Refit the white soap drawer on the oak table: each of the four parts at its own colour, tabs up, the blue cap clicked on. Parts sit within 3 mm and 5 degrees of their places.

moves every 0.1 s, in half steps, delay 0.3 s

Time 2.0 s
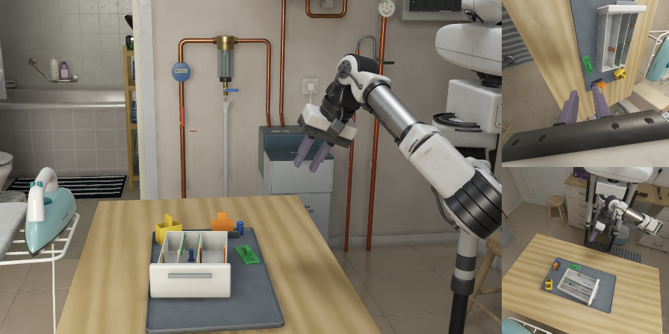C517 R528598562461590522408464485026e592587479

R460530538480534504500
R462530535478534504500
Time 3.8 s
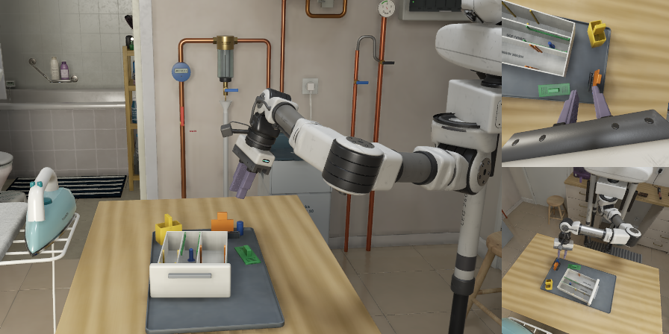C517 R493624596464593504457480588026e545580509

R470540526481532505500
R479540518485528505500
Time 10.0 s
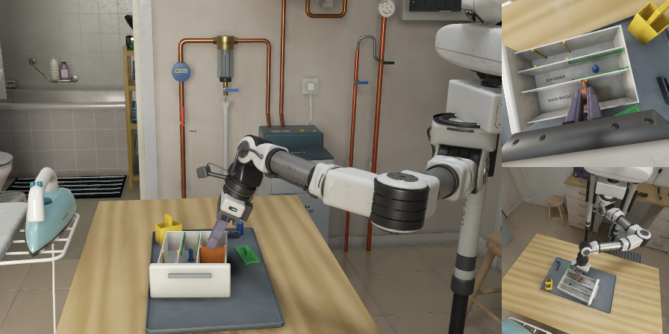C517 R480642561459591500499500600008e563591492

hold
hold
hold
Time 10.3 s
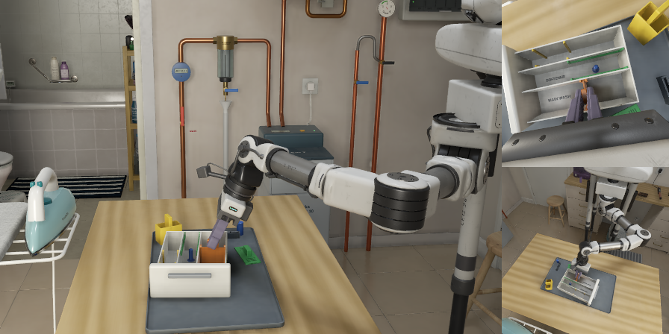C517 R480642561459591500499500600008e563591492

hold
hold
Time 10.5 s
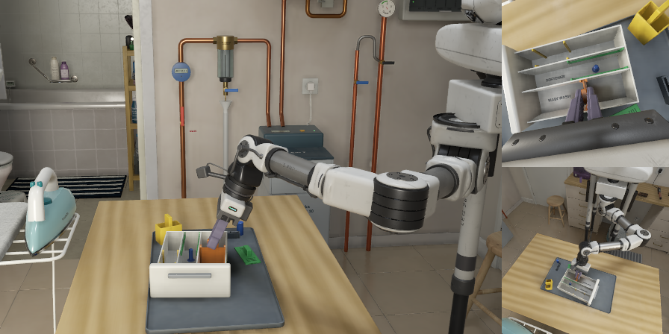C517 R480642561460591500499500600008e562591492

hold
hold
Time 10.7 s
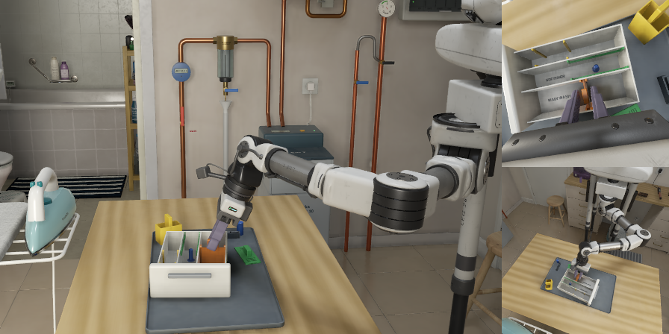C517 R480642561460592500499500600021e563591492

hold
hold
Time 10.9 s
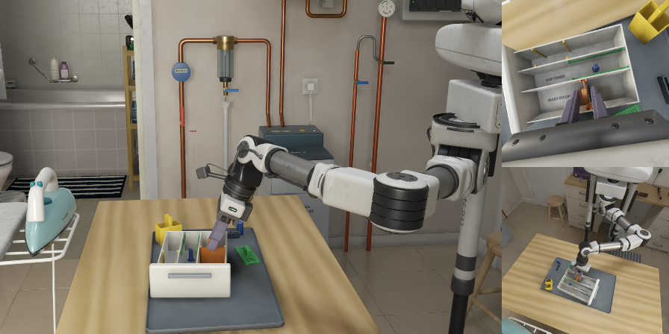C517 R480642561460592500499500600021e563591492

R500480500500500500511
R501462506500498500500
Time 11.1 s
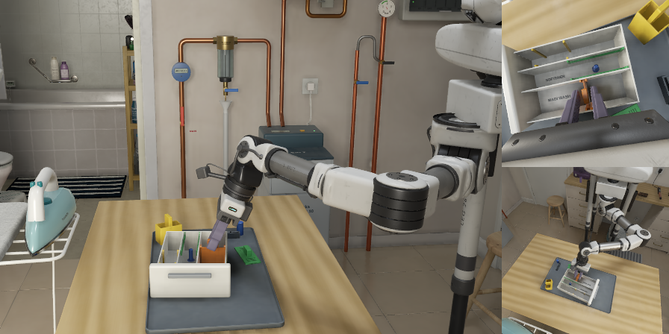C517 R480642561460592500499500600021e562591492

R509450529502492498500
R516452558501484494500
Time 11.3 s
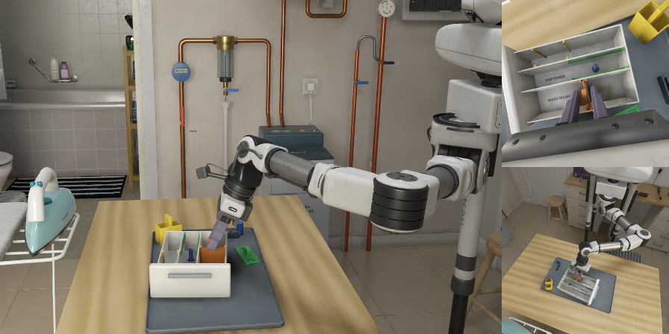C517 R480642561460592500499500600021e562591492

R525466585502478489500
R528482601502476489500
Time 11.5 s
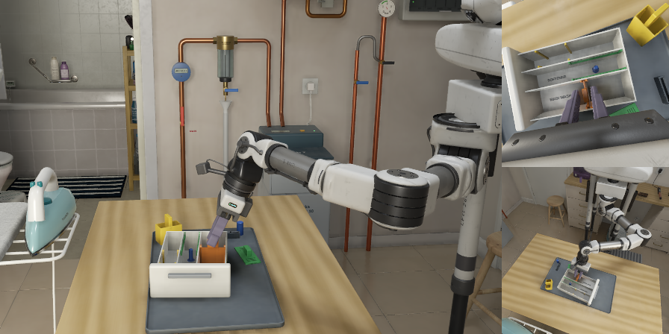C517 R480639561460592500498500600025e562589492

R532494608502476489500e429486572
R532500610502474489500
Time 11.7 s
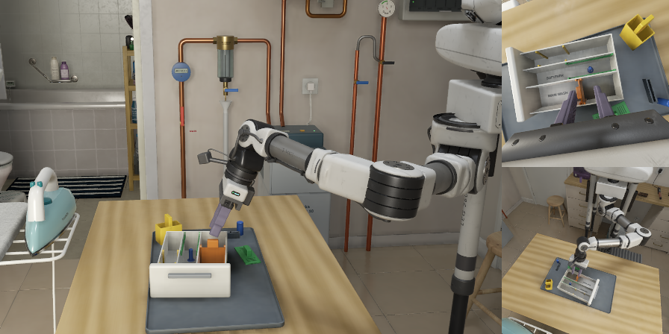C517 R481634566461592498493499600032e559585495

R532508608504474487500
R531516604504476489500
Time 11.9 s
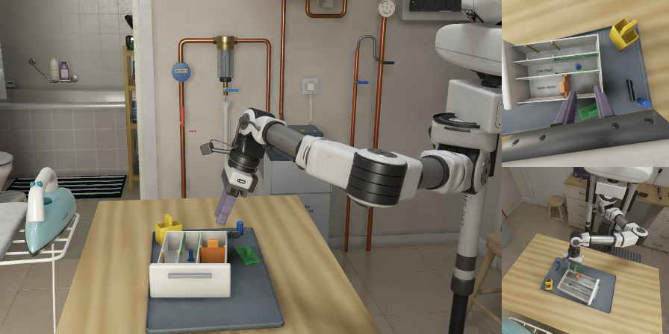C517 R484632576465594496485499599032e553582501

R529534594504476489500
R524550579502478489500
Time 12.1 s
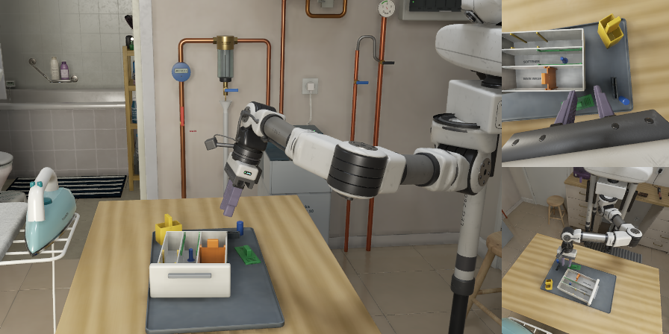C517 R488631587469595493476499597032e545581509

R515554550503482491500
R508546523501488496500
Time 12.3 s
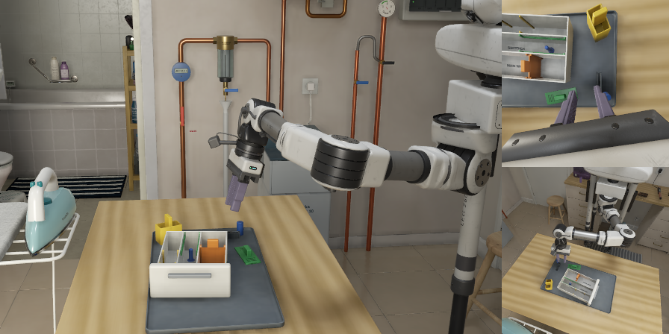C517 R491633597474596492468499595032e539581518

R503526506
hold
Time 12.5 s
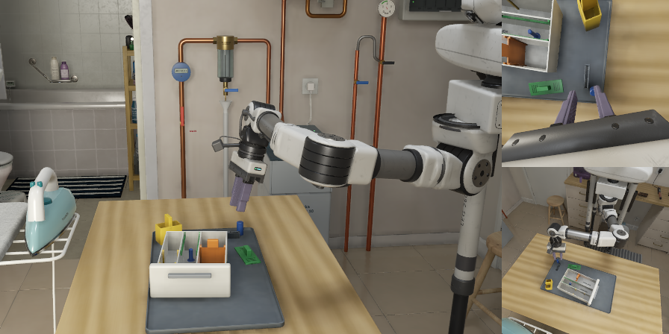C517 R494638606478597490460500592032e535582525

hold
hold
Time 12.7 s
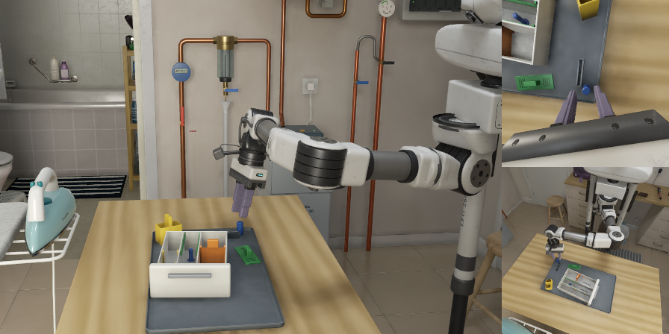C517 R495642608480597490456500590032e533584528

R497514496
R497528496
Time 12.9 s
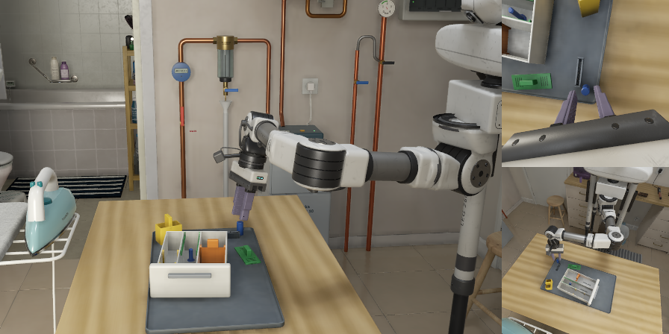C517 R495644609480597490455500589032e533585528

R497536496
R498530498
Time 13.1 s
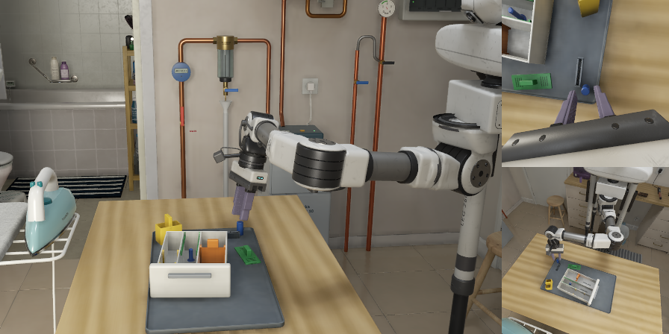C517 R495644609480597490455500589032e533585528

R500518500
R500508500
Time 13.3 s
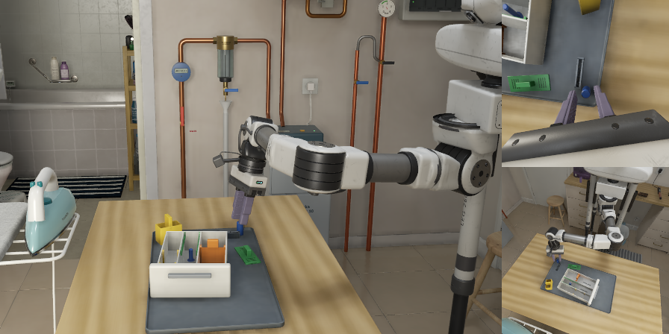C517 R494647608480597490455500589032e533586528

hold
hold
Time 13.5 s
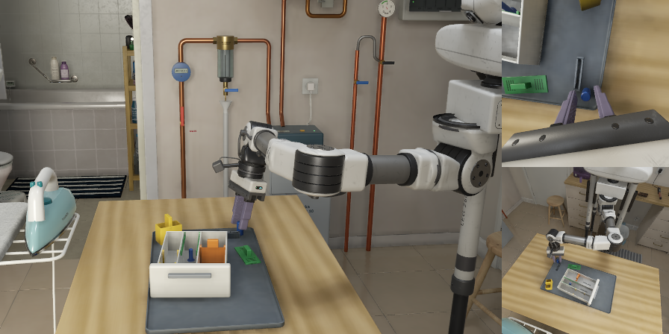C517 R494650608480598490455500589032e532588528

hold
R500498500500500500476
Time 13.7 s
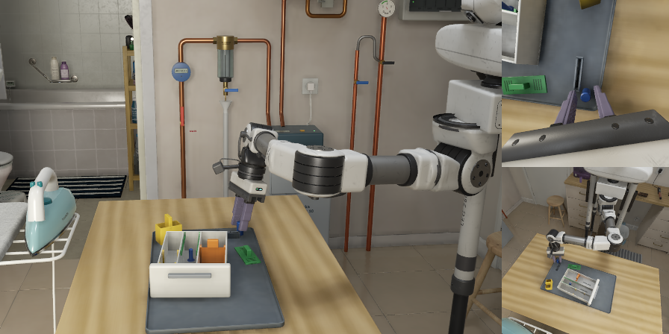C517 R494651608480597490455500589032e532588528

hold
hold
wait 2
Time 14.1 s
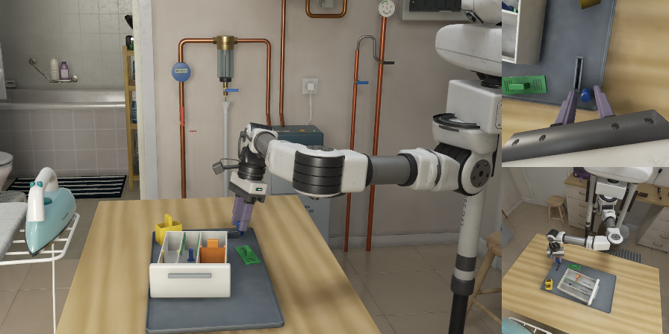C517 R494651608480597490455500589032e532588528

hold
R500492500
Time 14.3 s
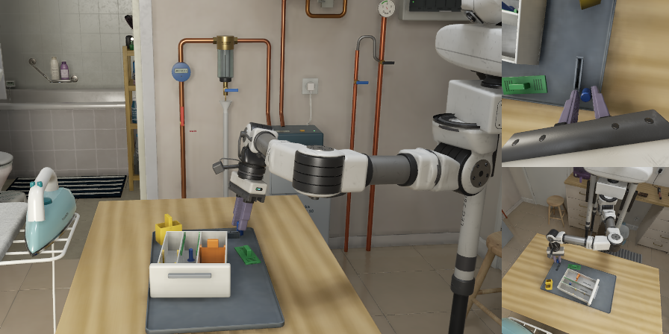C517 R494650608480597490455500589017e532588528

R500476500500502500500
R494452491500508500500e506484491
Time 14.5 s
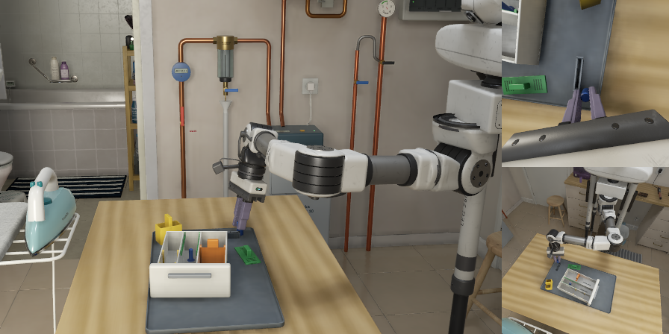C517 R494650608480597490455500589015e532588528

R484432477500516500500
R472428456500522500500
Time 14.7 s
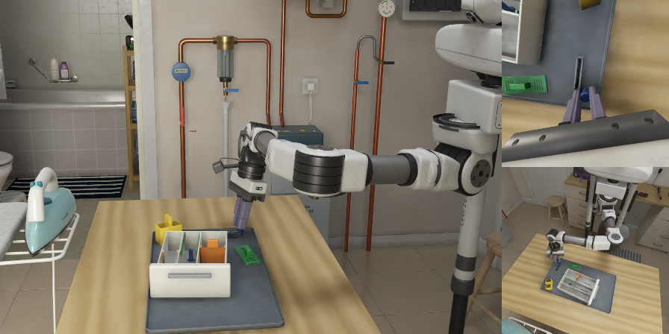C517 R494649608480597490455500589015e533588528

R458442434500524500500
R447462420500524500500
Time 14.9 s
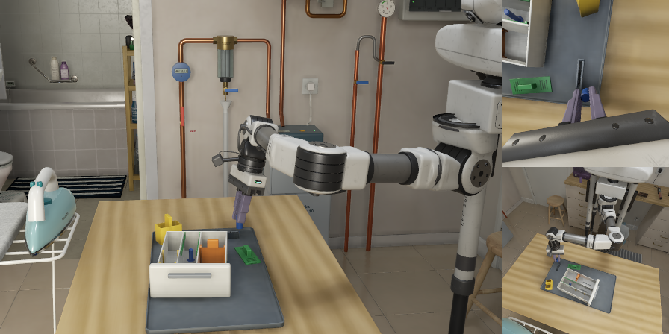C517 R494644607480597491459500591015e533586527

R442482413500524500500
R441494411498524500500
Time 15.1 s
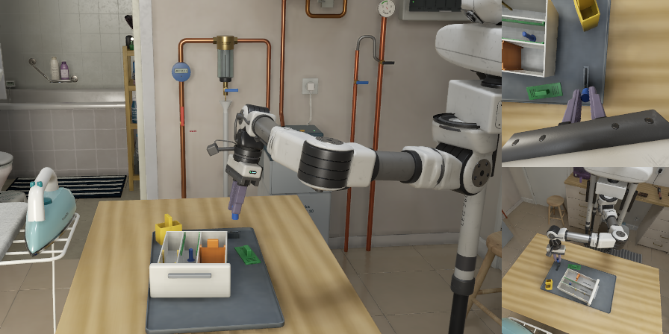C517 R490637602479598492466500594015e535583524

R441500409498524500500
R441502411498524500500
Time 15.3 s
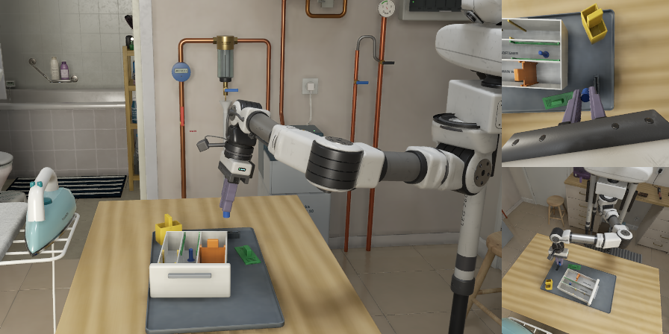C517 R485633594479598494474500597015e538582519

R444506415500522500500
R455510431500518502500
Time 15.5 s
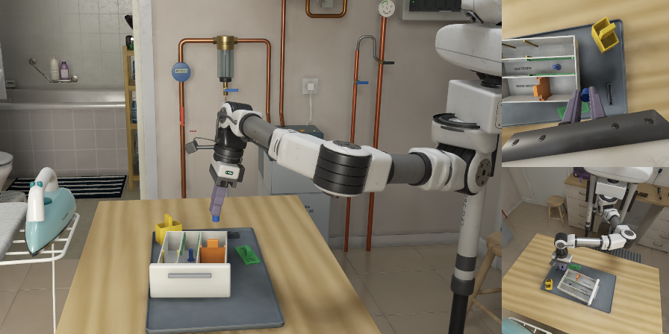C517 R479633585479598496483500598015e541583514

R472516454500514502500
R486516478
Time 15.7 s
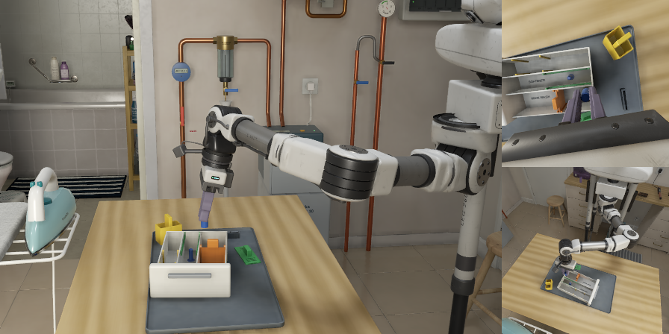C517 R473633576479598497491501600015e544584510

hold
R498502498
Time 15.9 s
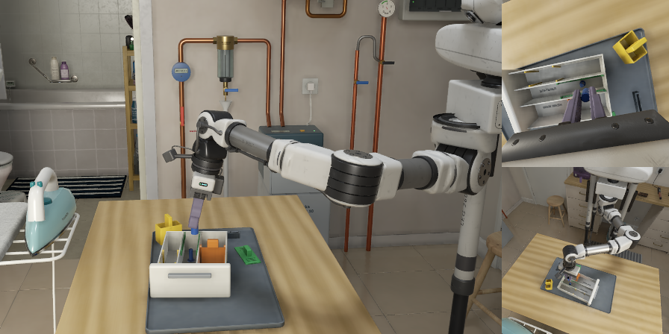C517 R468635570478598499497500600015e546585508

hold
hold
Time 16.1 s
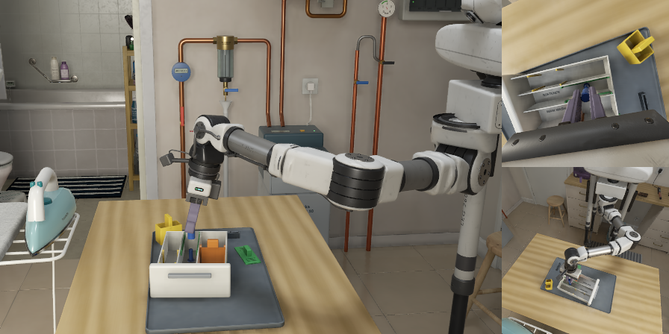C517 R467636568478598500499500600015e546587507

R500512500498500498500
R498524500496500499500
R498530502
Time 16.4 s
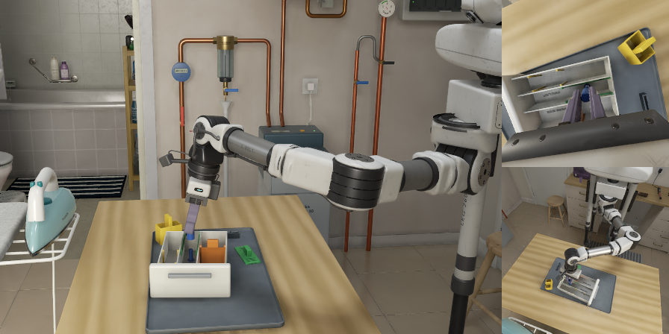C517 R467636568478597500499500600015e546587507

R500528502
R500524500
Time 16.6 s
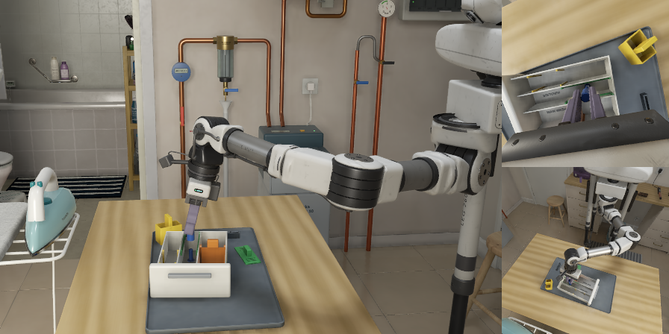C517 R467638568478598499499501600015e546587507

R500520498
R500516498
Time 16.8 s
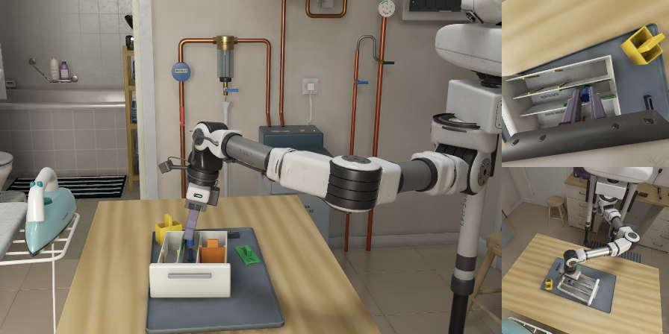C517 R467641568478598498499502600015e546588508

R500514500
R500510500
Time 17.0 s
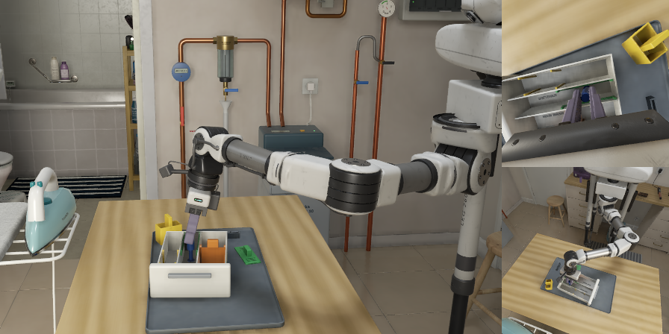C517 R467643568478598498499502600015e546589507

hold
hold
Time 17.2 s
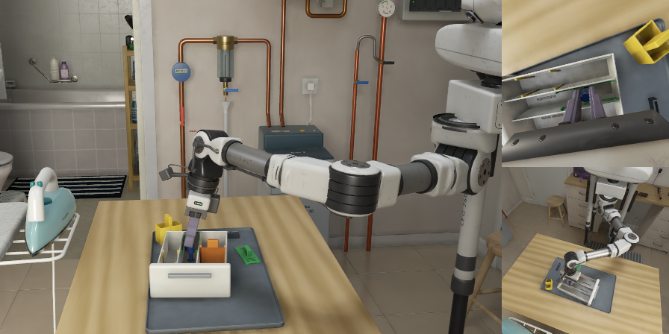C517 R467645568478598498499502600015e546590507

hold
R500512500e498516500
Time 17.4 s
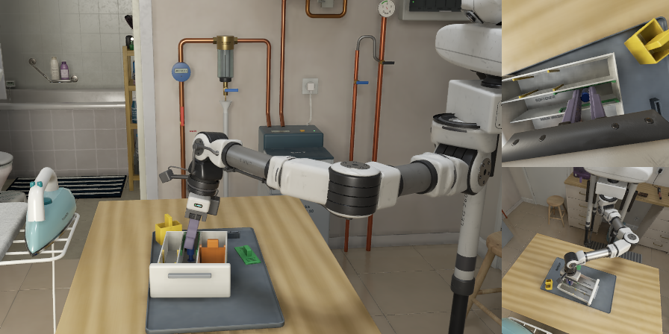C517 R467646568478598498499502600015e546590507

R500524500e498518500
R498530500e502518498
R498524500
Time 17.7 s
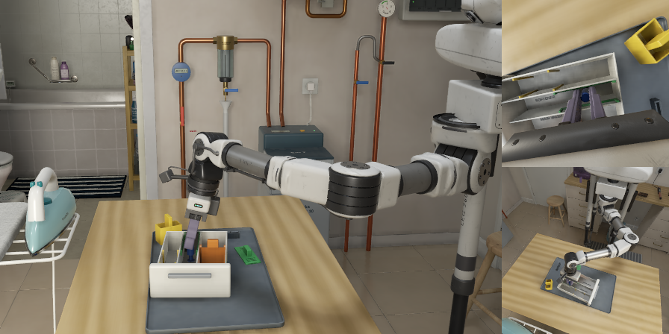C517 R467646568478598498499502600015e546590507

R498524500
R496530499
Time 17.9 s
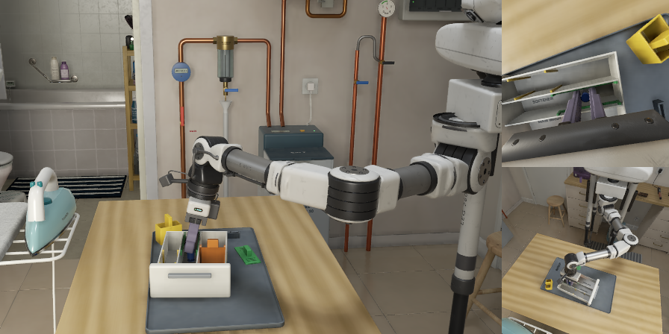C517 R467649568478598498499502600015e546593507

hold
hold
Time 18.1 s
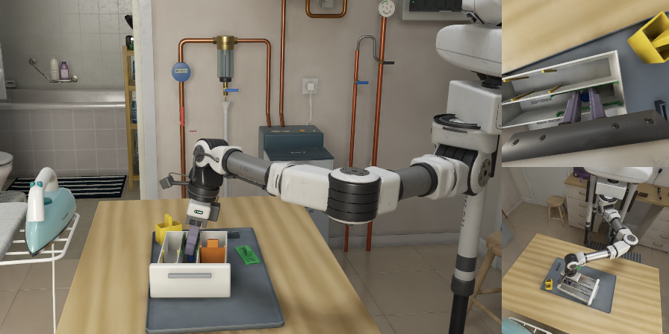C517 R467649568478598498499502600015e545593507

R498514498
R500498500
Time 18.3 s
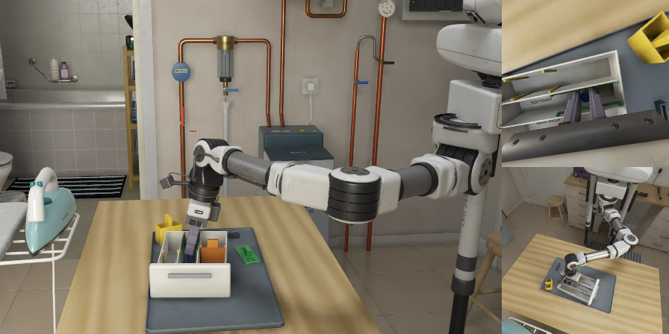C517 R467649568478597498499502600015e545593507

R500496500
hold
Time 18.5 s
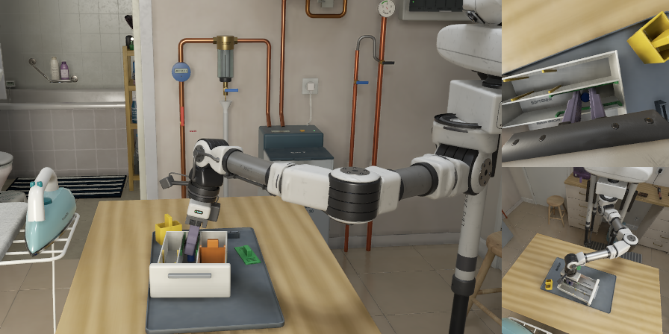C517 R467649568478598498499502600015e545593507

hold
R500496500
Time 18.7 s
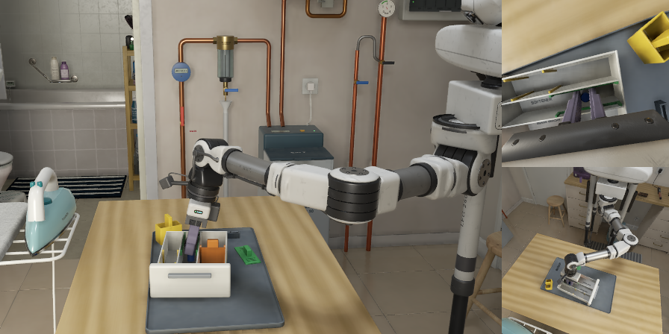C517 R467649568478598498499502600015e546593507

R500496500498500500513
hold
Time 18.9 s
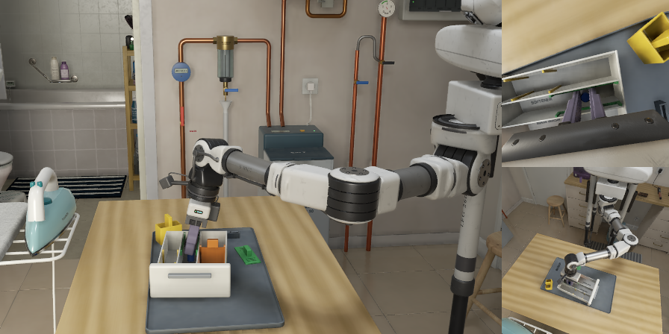C517 R467649568478598498499502600015e546593507

hold
hold
hold
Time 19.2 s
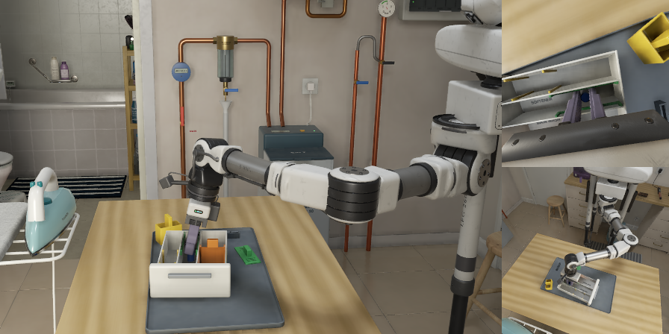C517 R467649568478598498499502600015e546593507

hold
hold
